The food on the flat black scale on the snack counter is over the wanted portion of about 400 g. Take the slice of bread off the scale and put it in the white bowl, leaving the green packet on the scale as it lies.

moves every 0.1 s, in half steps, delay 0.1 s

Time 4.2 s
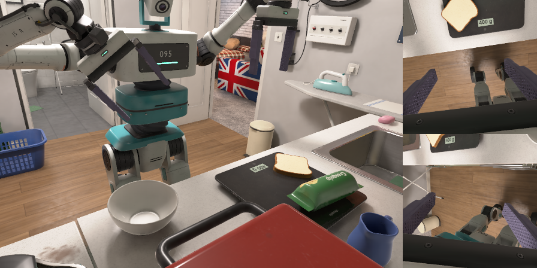C524 R468554420554580528431561460128e363528412 L552536448500600500419500441128e553482522

R520510527489488510500e528456489
R516510523487490509500e526458492
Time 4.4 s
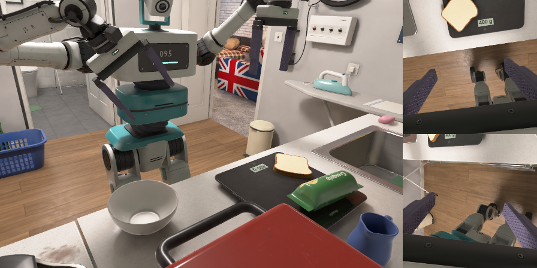C524 R470556423549583527431556454128e366524410 L552536448500600500419500441128e554482522

R512510517487492509500e524458496
R507512512489494510500e520456501
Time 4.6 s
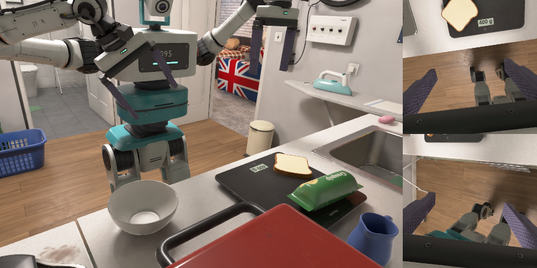C524 R472557425545586524431551449128e369519410 L552536448500600500419500441128e554482522

R503512508489496510500e518456504
R500510504489496510500e517458506
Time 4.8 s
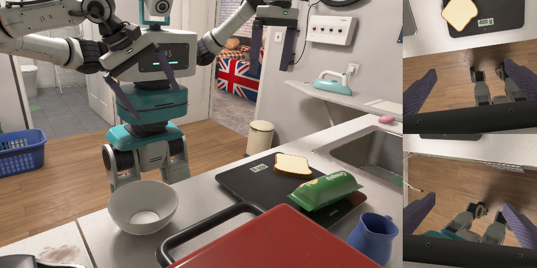C524 R472558426541589521429546446128e371514410 L552536448500600500419500441128e554482522

R497510501487498509500e514460509
R495508497487500509500e511464510
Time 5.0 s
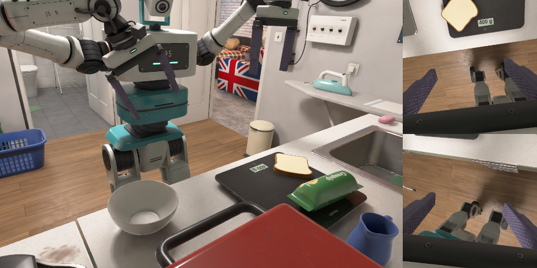C524 R472559426538591517428540443128e372510411 L552536448500600500419500441128e554482522

R493506497489500508500e510464511
R494508495491500509500e508468511
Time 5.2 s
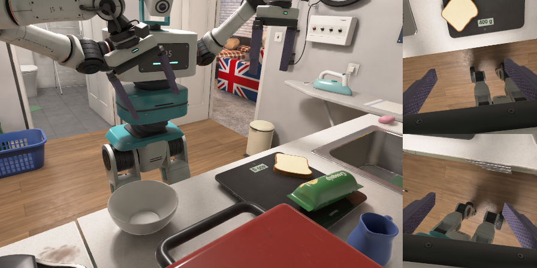C524 R471560426535593513427535441128e373506412 L552536448500600500419500441128e554482522

R494506495492502507500e507470512
R495504493491502505500e503476512
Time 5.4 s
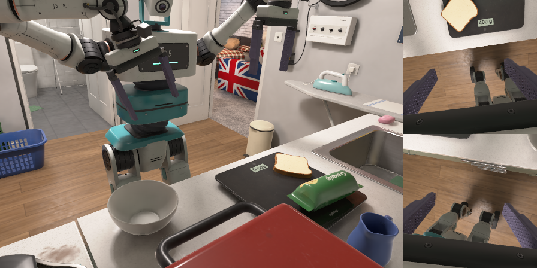C524 R471561425532594510426531441128e374503414 L552536448500600500419500441128e554482522

R495502493493500505500e502478510
R494502495494502504500e503484508
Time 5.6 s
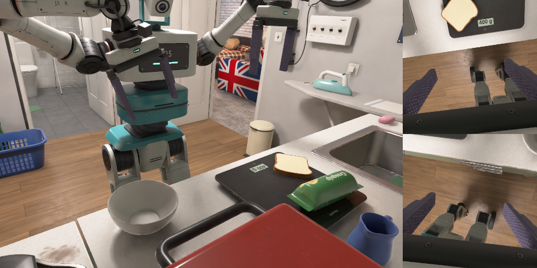C524 R470561425530595507425528440128e374500415 L552536448500600500419500441128e554482522

R495502496496502503500e501488507
R497502496496500503500
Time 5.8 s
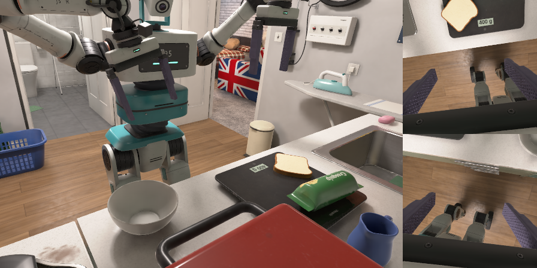C524 R469561424530595505424527440128e374499416 L552536448500600500419500441128e554482522

hold
R498500499
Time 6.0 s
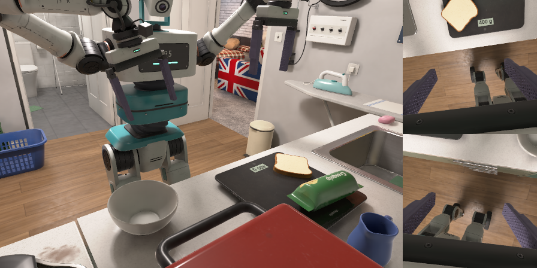C524 R469562424529596504424525440128e375498416 L552536448500600500419500441128e554482522

hold
hold
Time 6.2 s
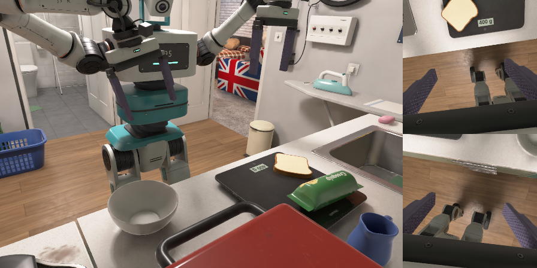C524 R469562424529596504424525440128e375499416 L552536448500600500419500441128e554482522

hold
R523504498498500499460 L506500505
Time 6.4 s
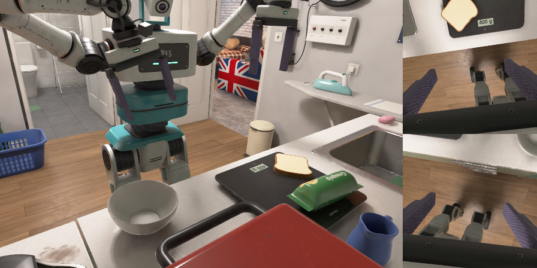C524 R469561424529596504424525440128e375499416 L552536448500600500419500441128e554482522

R547508498498500499460 L514500511
R571512496496500500460 L529500518
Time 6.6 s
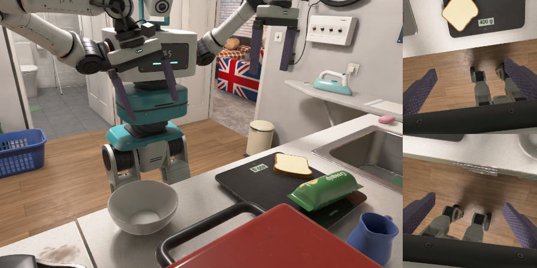C524 R474562423529596504424525440128e380496415 L553536449500600500419500441128e554482523

R585516494494502499500e588464493 L539502525
R594518494494502499460e597468498 L546500533
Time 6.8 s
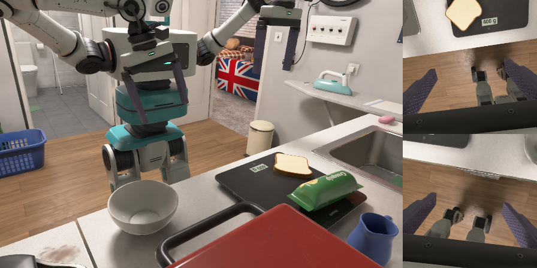C524 R483564423529596501424523439102e389493414 L557536452500600500419500441128e556483526

R598518494494500499460e603478498 L551500538
R603520494493500497461e604486501 L556500540
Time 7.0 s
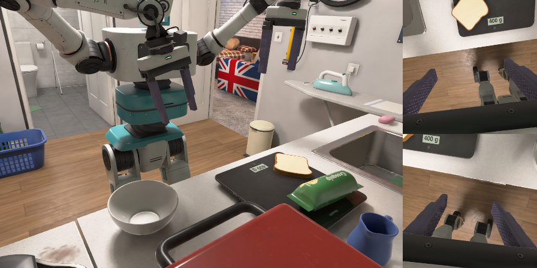C524 R494566422528596499424522439064e401490414 L563536456500600500419500441128e559484530

R603522494493502497500e601494507 L558500541
R601524493492502498500e599502510 L555500542
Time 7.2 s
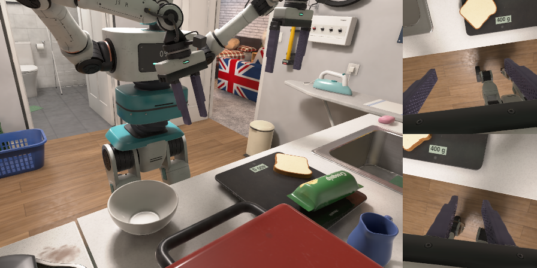C524 R505569422529596497424521439045e412489414 L569536461500600500419500441128e561485534

R599524492490500497500e598508514 L553500541
R599526492490500497500e596512517 L547500536
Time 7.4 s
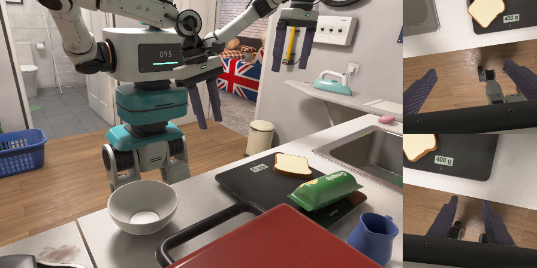C524 R516571421529596494424519438045e424490416 L575536465500600500419500441128e563487537

R599528492490502497500e594520521 L542500529
R599532492490502497500e594528525 L530500521
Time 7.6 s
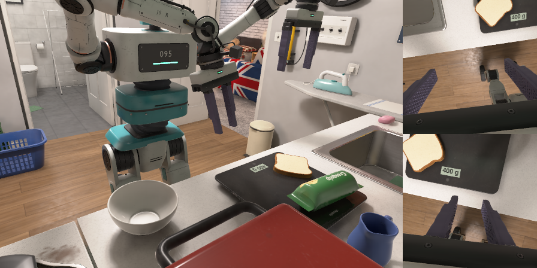C524 R526574420529595490423517438045e435492418 L580536469500600500419500441128e564488540

R599534492491502496500e590534530 L518500513
R596536491490502497500e588540534 L508500506
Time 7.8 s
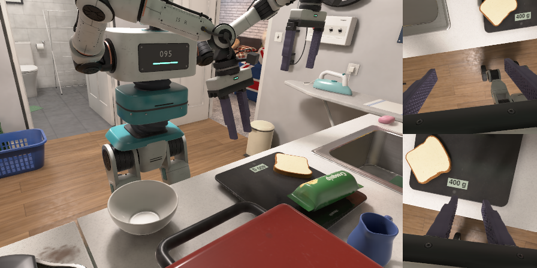C524 R537578420529595487423515438045e445496421 L582536470500600500419500441128e564488541

R593536491490502497500e586546539
R586538492490502497500
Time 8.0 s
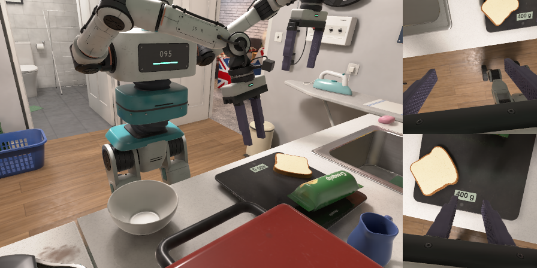C524 R548582419529594484423513438045e455502426 L582536470500600500419500441128e565488541

R577536493490502497500 L500500500
R562530492490500497500
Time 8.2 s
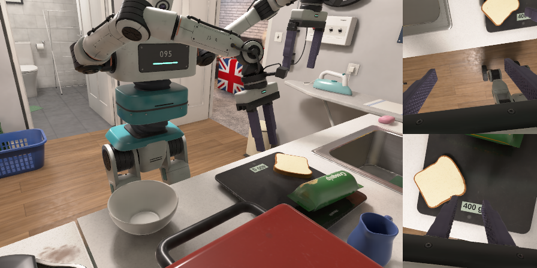C524 R556586419529594481422512438045e463508430 L582536470500600500419500441128e564488541

R548526492490500497500e538550523
R534518494e525544512
